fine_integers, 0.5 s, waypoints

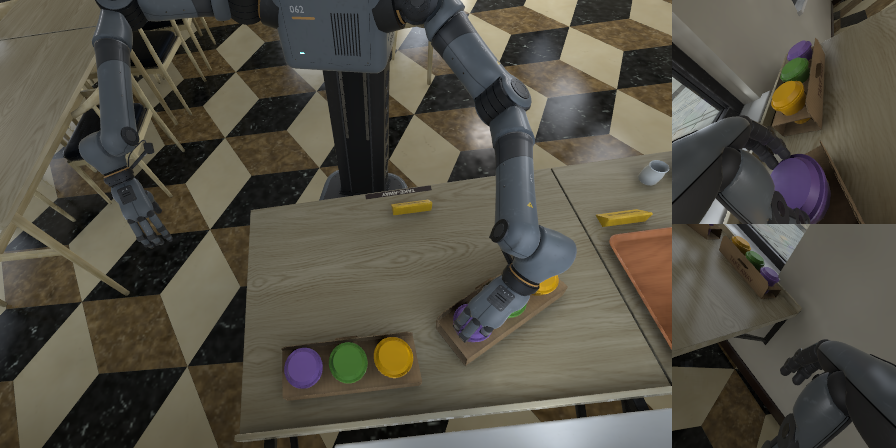R 601 -361 147, 0 1 -100, 77 64 0, 88, tips 17 -6 124, 28 99 124, 6 99 125, -17 99 121. L 663 437 96, 2 -1 -100, -81 58 -2, 59, tips 17 -9 124, 27 -85 125, 6 -85 125, -13 -41 60. Base. Camera 956 296 881, -50 -23 -83, -25 96 -11
60067,-36067,14748,-13338,-28383,-111,8816,1663,-558,12366,2837,9902,12449,560,9915,12458,-1729,9925,12113,66273,43736,9563,-14239,27821,-245,5928,1691,-921,12378,2705,-8517,12496,560,-8479,12519,-1334,-4136,6018,0,0,0

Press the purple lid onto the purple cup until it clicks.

60113,-36023,14730,-13337,-28382,-104,8806,1677,-564,12364,2804,9912,12445,560,9962,12509,-1736,9905,12116,66237,43783,9362,-14270,27833,-236,6963,1683,-381,12378,2716,-9033,12495,560,-9067,12510,-1322,-4139,6008,-2,1,3
